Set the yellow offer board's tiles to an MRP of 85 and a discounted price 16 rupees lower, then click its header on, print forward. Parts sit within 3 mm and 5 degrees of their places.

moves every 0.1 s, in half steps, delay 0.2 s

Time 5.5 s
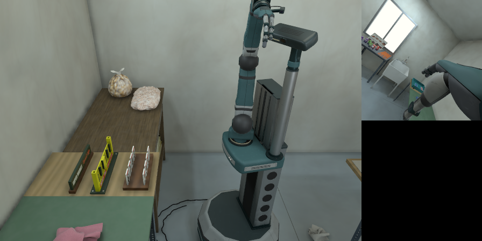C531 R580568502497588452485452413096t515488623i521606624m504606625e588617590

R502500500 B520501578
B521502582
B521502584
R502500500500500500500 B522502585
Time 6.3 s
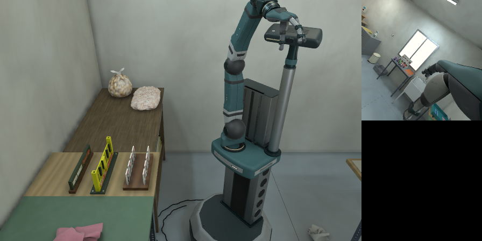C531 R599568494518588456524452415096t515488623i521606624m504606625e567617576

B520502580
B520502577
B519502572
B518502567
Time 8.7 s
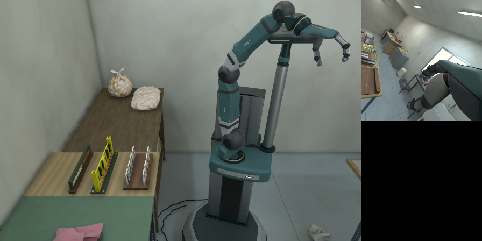C531 R630578479534589470560455434067t515505624i521588626m504589625e556617549

R468558405502524504500t500510500i500488500m500488500
R460558408503524506500t500509500i500489500m500489500
R452558413503524506500t500508500i500494500m500495500
R445558415500524504500t500503500i500496500m500496500
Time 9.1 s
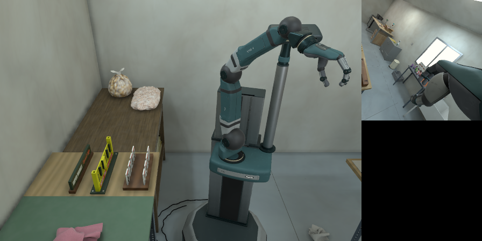C531 R626592458525591467548458423036t515520625i521572626m504572625e559617549

R437558422500524504500m500499500
R432558427502524504500t500504499i500495499m500497499
R426558429502524504500t500501500i500499500m500499500
R421556434502524504500t500502500i500501500
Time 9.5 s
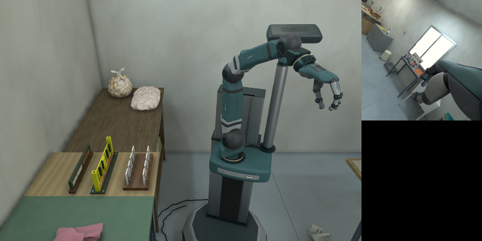C531 R615604441517592465536461415026t515525625i521566626m504567625e561616550

R413556443503524506500
R410554449505524506500
R405552456504524504500
R400552464502524504500
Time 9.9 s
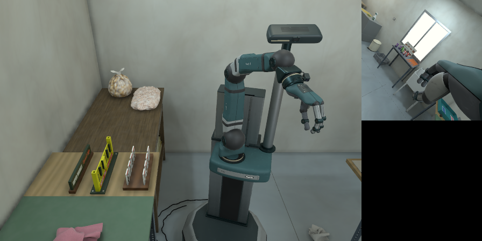C531 R599616428510593465522464409024t515527624i521566626m504566625e564616549

R397550473502524504500
R395548479504524504500
R394548485504524504500
R390548492504526504500
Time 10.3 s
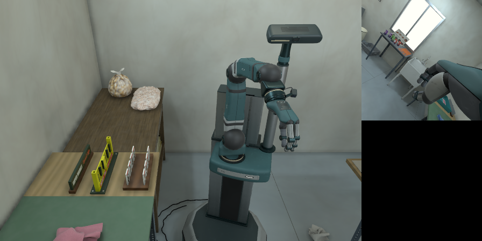C531 R582625422503594467509467406024t515528624i521566626m504566625e566616549

R391546499504526502500
R390546504506526501500
R390544510506524503500
R391544516504524504500
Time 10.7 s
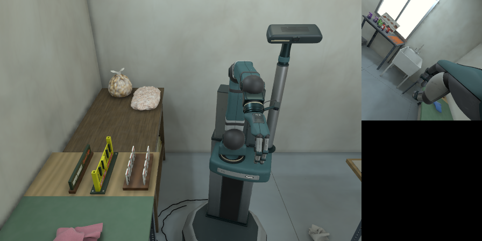C531 R559637420496596471491470405024t515528624i521566626m504566625e568616549

R392542524504524502500
R393542530506526501500
R393540533506526501500
R394540539504526502500
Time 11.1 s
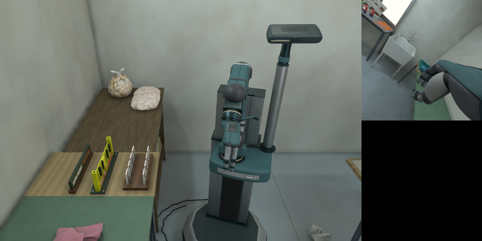C531 R538646424491597475475474407024t515528624i521566626m504566625e570616549

R396540547506526501500
R399538553506524501500
R401536557506526501500
R404536562506526499500
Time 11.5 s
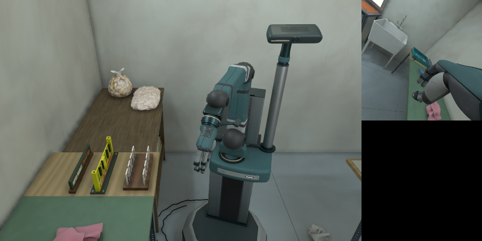C531 R517654432488597481458478412024t515528624i521566626m504566625e572616548

R409534568506526499500
R411534572506526499500
R414532578506526499500
R418532583506526499500
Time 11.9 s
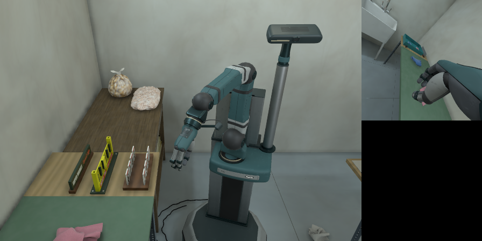C531 R499662444486598487443481420024t515528624i521566626m504566625e574616547

R423530589506526499500
R427530592506526499500
R432528596506526497500
R436528599506528497500
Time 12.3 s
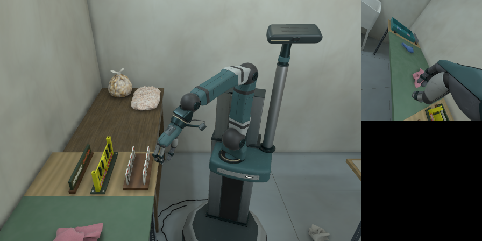C531 R484669461486599493429485431024t515528624i521566626m504566625e576616545

R443526603506528497500
R447524604506528497500
R453522608506528497500
R459520605506526497500
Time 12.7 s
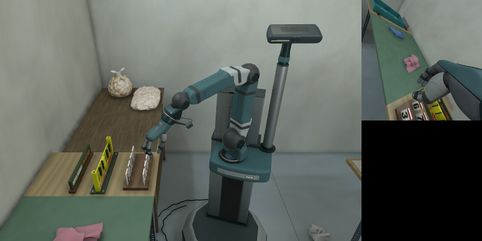C531 R472675480488599498417489446024t515528624i521566626m504566625e577616543

R475512571504516498500
R489504533
hold
hold
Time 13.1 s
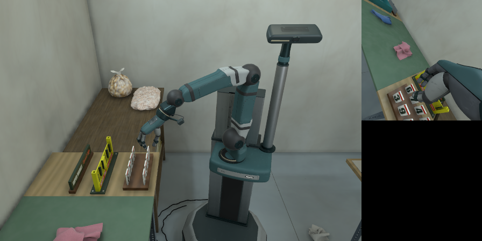C531 R466678496490599502410492458024t515528624i521566626m504566625e578616542

hold
hold
R498498502
hold
hold
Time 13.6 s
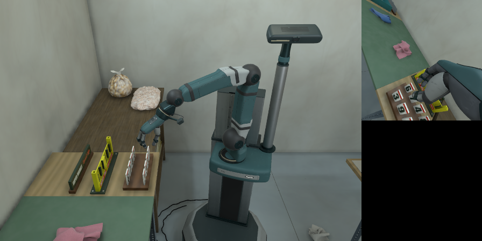C531 R466678497490599503410492458024t515528624i521566626m504566625e578616541

R498500500500500500500
hold
hold
R486514540500512498500
R470528580502522496500
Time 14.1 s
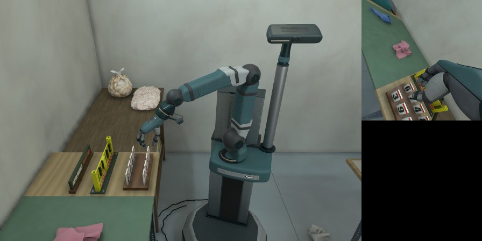C531 R465678497490599503409492458024t515528624i521566626m504566625e578616541

R462538599504526496500
R460542601504524496500
R465544602504526496500
R469546606504526496500
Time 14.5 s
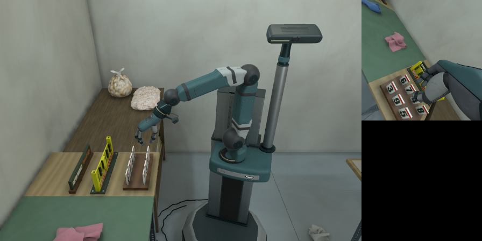C531 R461683510492600505405494470024t515528624i521566626m504566625e576616539

R473544607504524496500
R479542605504524496500
R485534590502520498500
R493526569502514498500
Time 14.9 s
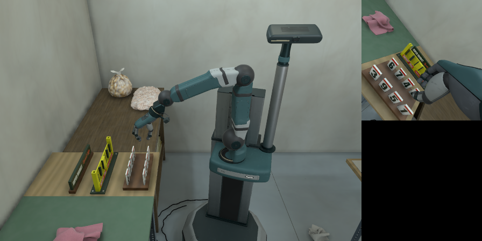C531 R455692530497600507401498487024t515528624i521566626m504566625e569615537

R498514540502508500500
R498504520
hold
R500500504
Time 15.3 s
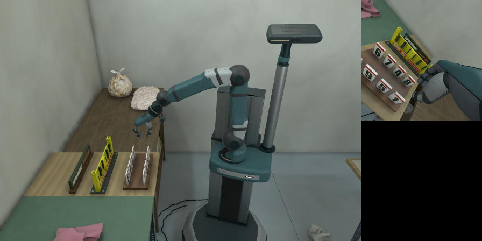C531 R453697543500600507400500498024t515528624i521566626m504566625e565615538

hold
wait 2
R502502500
hold
hold
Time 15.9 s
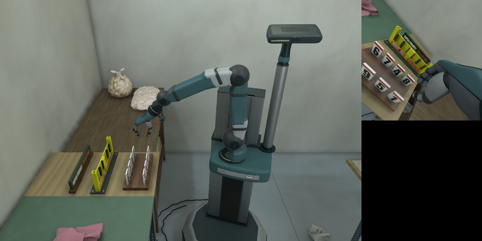C531 R453697544499600508400500498024t515528624i521566626m504566625e565615538

hold
R479518496
R457536494498500500500
R437552493
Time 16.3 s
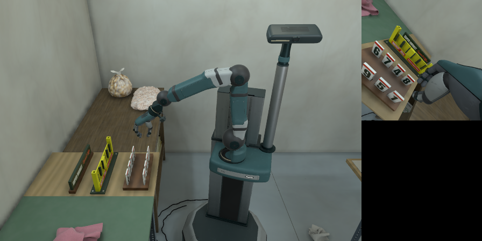C531 R453698544499600508400500498024t515528624i521566626m504566625e565615538

R435556491498500500500
R445548492
R459534494
R479518496
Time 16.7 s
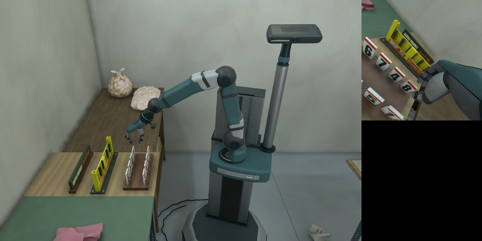C531 R440708543500600506400500498024t515528624i521566626m504566625e551617538

hold
R500500498500500500500
hold
R500500500
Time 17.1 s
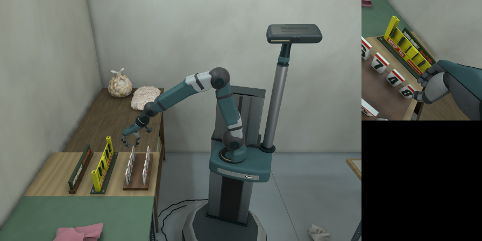C531 R437712542500600506400500498024t515528624i521566626m504566625e544619539

R502504500
R502516500
R500530500
R498532500
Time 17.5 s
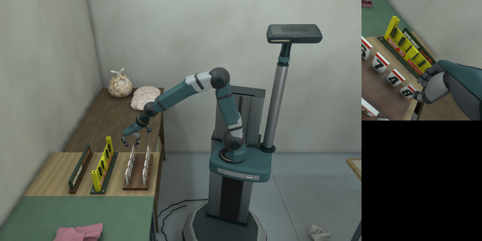C531 R437712542500600506400500498024t515528624i521566626m504566625e544619539

R500528500
R502516500
hold
hold
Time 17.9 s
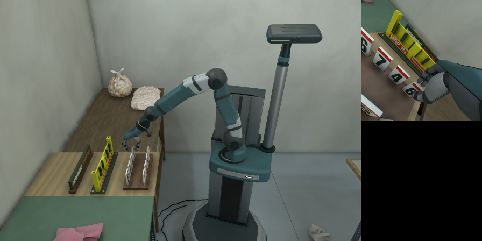C531 R437718542500600506400500498024t515528624i521566626m504566625e541619539

hold
hold
R498500500
hold
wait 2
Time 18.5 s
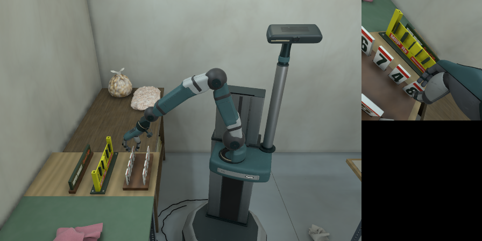C531 R436719542500600506400500498024t515528624i521566626m504566625e540620539

Rt501512500i500492500m500491500
hold
Ri500492500m500490500
Rt500504500i500493500
hold
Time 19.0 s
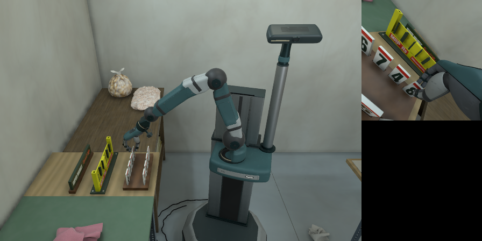C531 R436719542500600506400500498010t516535625i521561626m504560626e540620539

Rt499502500m500496499
Rt499504499i500495498m500495498
Rt499506498m500494498
Rt499508497m500495497
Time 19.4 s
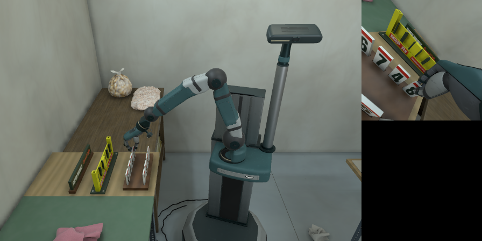C531 R436719542500600506400500498003t516537625i521556626m504555626e540620539

Rt499509496i499496497
Rt499510495m501497497
hold
hold
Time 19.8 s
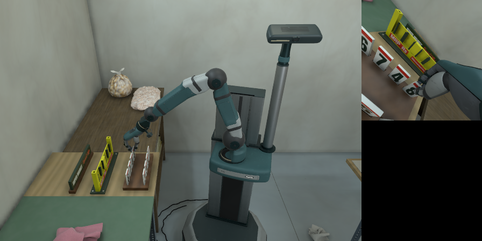C531 R436719542500600506400500498002t515537625i521555625m504553625e540620539

hold
hold
hold
R500486500
R498468498
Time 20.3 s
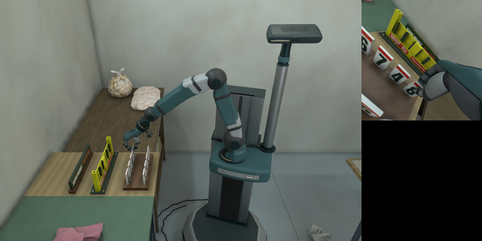C531 R436719542500600506400500498001t515538623i521555624m505554624e540620539

R493446495
R483434490500498500500
R461430476500496500500
R444436462498496500500
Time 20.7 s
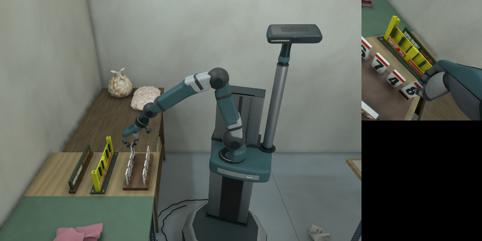C531 R436713542500600506400500497001t515538623i521555624m505554624e543619539

R440452448494498499500
R445466439490502499500
R455480436488504501500
R463488440488504501500
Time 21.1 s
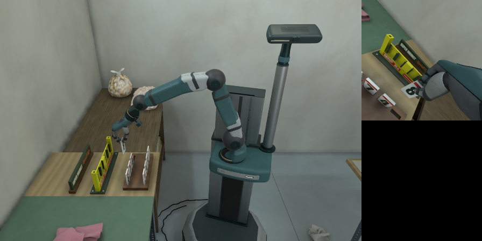C531 R425699533500600503400501495001t515538623i521555624m505554624e539620537

R473492451490504501500
R480494464492504501500
R490496479
hold
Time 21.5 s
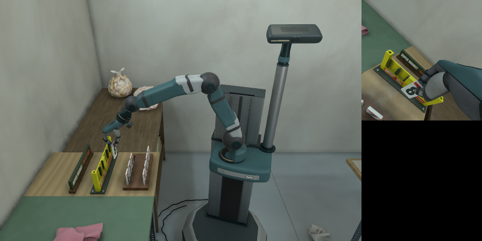C531 R418696523500600496400500498001t515538623i521555624m505554624e532623535

hold
hold
B504500500
R500500500 B517500500
B533500500
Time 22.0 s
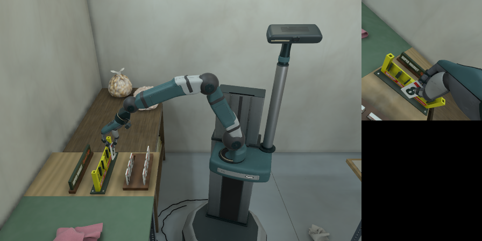C531 R417696520500600494400500499001t515538623i521555624m505554624e531623534

B545500499
B548500499
B542500499
B529500500
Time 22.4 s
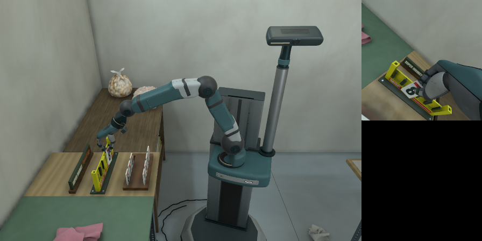C531 R413696509500600494400500499001t515538623i521555624m505554624e528623523

hold
hold
hold
hold
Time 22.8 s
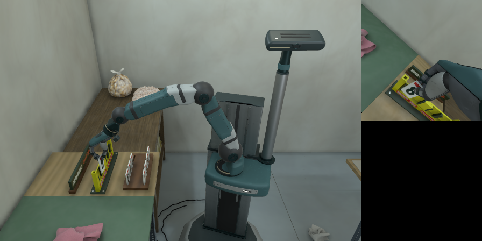C531 R409696497500600495400500499001t515538623i521555624m505554624e524623511

hold
hold
R492504501502498504500
R484508498503494506500
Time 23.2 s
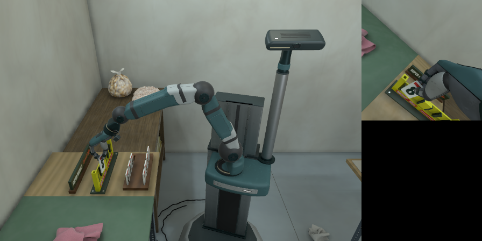C531 R409696497500600494400500499001t515538623i521555624m505554624e524623512

R482508498503494508500
R484506498503496506500
R484504500502498504500
R482502500
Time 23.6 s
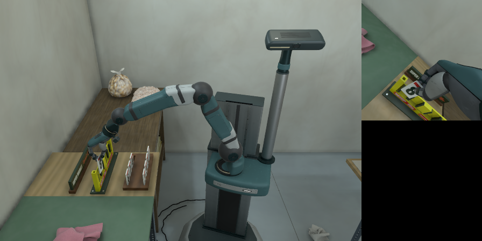C531 R406697497497600496400496496001t515538623i521555624m505554624e522624511

R484500502
R490498501
R495500507
R499502510502500500500
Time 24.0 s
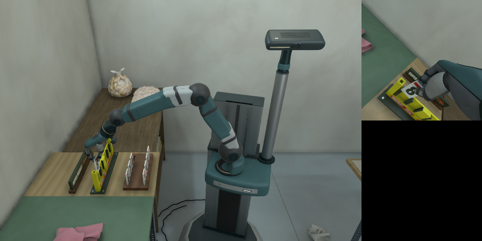C531 R403698497495600497400495495001t515538623i521555624m505554624e520625511

R499502508
R500504502
R500508500
R500508500
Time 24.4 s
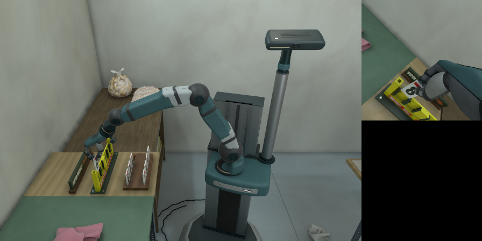C531 R402698499495600498400495495001t515538623i521555624m505554624e519626512

R502506496502498500500
R501506492502494500500
R503506490504494502500
R503504492504494502500
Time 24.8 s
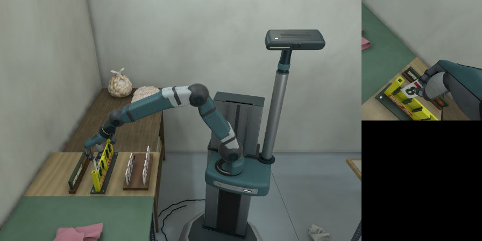C531 R402699499495600498400495495001t515538623i521555624m505554624e519626511

hold
R500500496
hold
hold
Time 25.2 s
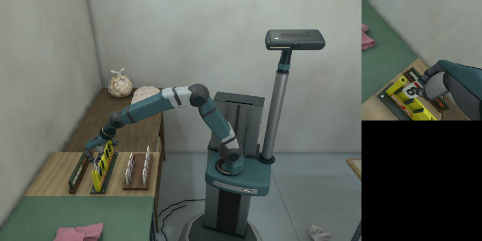C531 R403700497495600500401495490001t515538623i521555624m505554624e519626511

R500512500
R500526500
R500538500
R502542498
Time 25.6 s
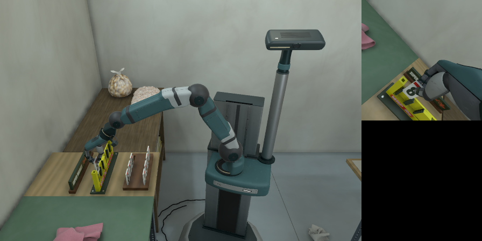C531 R402701497495600500401495490001t515538623i521555624m505554624e518626511

R502534498500500500500
R500524500
R500512500
hold
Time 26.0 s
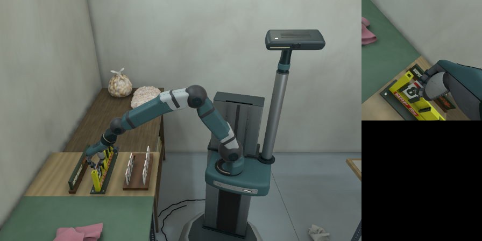C531 R402709497495600500401495490001t515538623i521555624m505554624e516627511

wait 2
Rt499501501i500499501m500500501
Rt500501500i500499500m500499500
R500494500t500498500i500502500m500502500
R500486500t500496499i500504499m500504499
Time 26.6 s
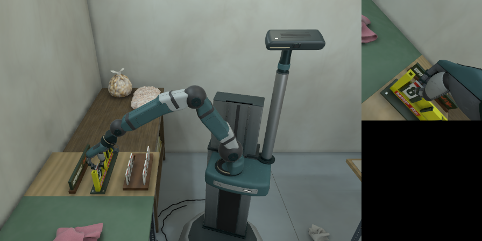C531 R402711497495600500401495490002t515538623i521556625m505554624e516628511

R502470500t500492500i500509500m500511500
R508460503t500491500
R534462518504500500500t500494501i500506501
R564474535506498497500
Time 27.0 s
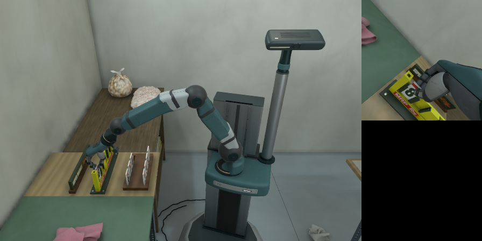C531 R403707497495600500401495490010t515534623i521560625m505559624e517627511

R585492547508500497500
R592508553506502497500
R594520554506502497500
R596522556506504497500
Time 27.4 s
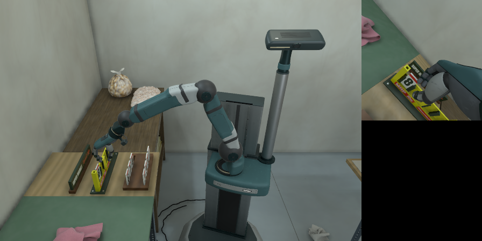C531 R414702503495600503401496490023t515528624i521566626m505566625e528621513

R596522556506504495500
R596524556506504495500
R594524556506506495500
R592522557506508495500
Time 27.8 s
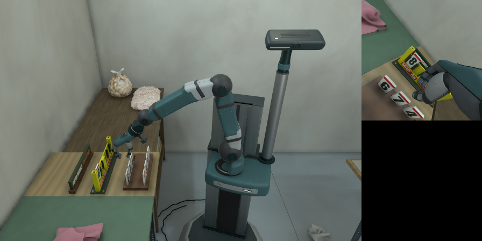C531 R434706514496600507400497492023t515528624i521566626m505566625e544617515

R576518548506506495500
R556514536504504498500
R530510521
R511504511502502498500
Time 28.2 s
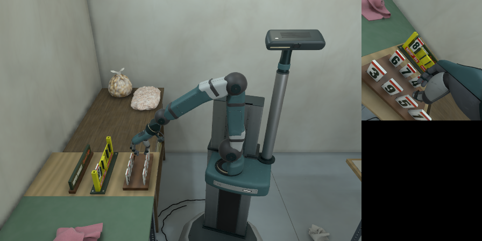C531 R452710524499599511400499496023t515528624i521566626m505566625e558615515

hold
hold
R500500502500500500500
hold
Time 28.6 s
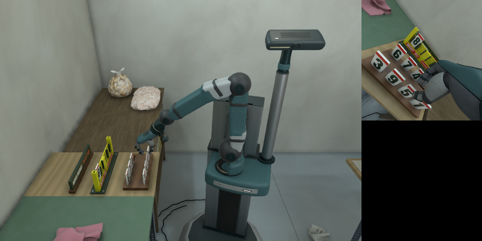C531 R456712527500599512400500498023t515528624i521566626m505566625e561615514

R500508500
R502524500
R502534500
R500532500
R500522500
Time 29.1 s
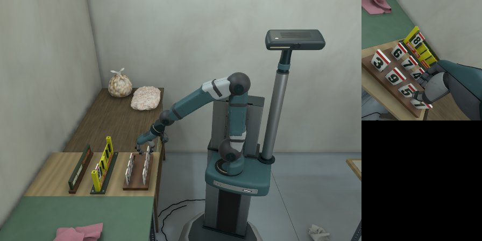C531 R456714527500599512400500498023t515528624i521566626m505566625e560615515

R500510500
hold
hold
Rt501511500i501492500m499491501
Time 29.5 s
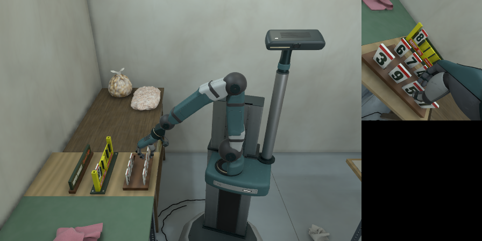C531 R457719527500599512400500498023t515528624i521566626m505566625e557615515

hold
Rt501510500i500492500m500490500
Ri500494500
hold
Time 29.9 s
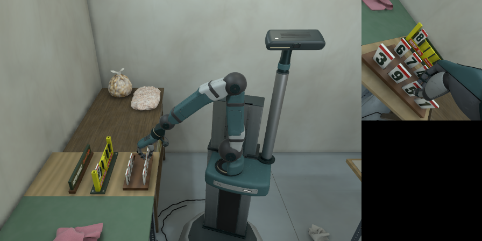C531 R456719527500599512400500498007t516536625i522559626m504558626e557615515

Rt500503499i500496499m500497499
Rt499504498i499495498m500496499
Rt499506498i499494498m500495499
Rt499508497i499494497
